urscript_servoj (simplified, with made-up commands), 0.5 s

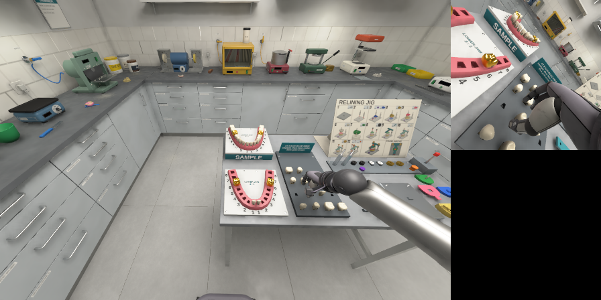R joints 114 88 62 119 -114 -56 39, 469 -308 65, 0 0 -100, 100 -3 0, 26, tips 13 13 105, 13 66 105, 6 37 62, -8 33 55. Torso joints 763. Base. Camera 134 -1 567, 74 1 -67, 2 -100 0
servoj([1.9960, 1.5415, 1.0792, 2.0687, -1.9816, -0.9769, 0.6870])
rq_move(172)
set_thumb([0.013, 0.013, 0.105])
set_index([0.013, 0.066, 0.105])
set_middle([0.006, 0.037, 0.062])
set_ring([-0.008, 0.033, 0.055])
set_torso([0.763])
set_base([0.000, 0.000, 0.0000])

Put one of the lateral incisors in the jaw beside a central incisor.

servoj([1.9934, 1.5782, 1.0502, 1.7912, -1.7700, -0.8524, 0.2933])
rq_move(173)
set_thumb([0.013, 0.013, 0.104])
set_ring([-0.008, 0.034, 0.055])
